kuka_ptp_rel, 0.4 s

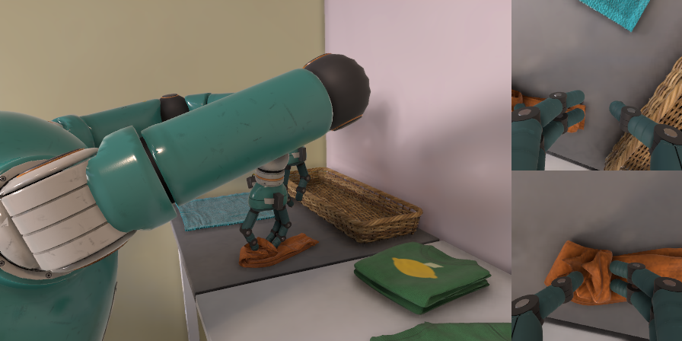R joints 134 42 -103 98 112 -58 75, 481 28 815, -4 17 -98, 100 0 -4, 29, tips 0 -24 146, 12 22 147, -12 23 147. L joints 121 46 -79 69 -83 91 61, 621 101 869, 0 0 -100, 98 19 0, 27, tips 0 23 146, 12 -22 147, -12 -21 147. Torso joints 353. Base. Camera 52 -648 1181, 51 82 -24, 84 -54 -6

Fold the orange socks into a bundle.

R: PTP_REL {A1 1.86, A2 0.15, A3 -1.11, A4 3.20, A5 -3.01, A6 1.28, A7 4.39}
R: GRIP(30.2)
R: SET_thumb({thumb_x 0.0, thumb_y 1.1, thumb_z -0.1})
R: SET_middle({middle_x 0.0, middle_y -1.4, middle_z 0.2})
L: GRIP(27.8)
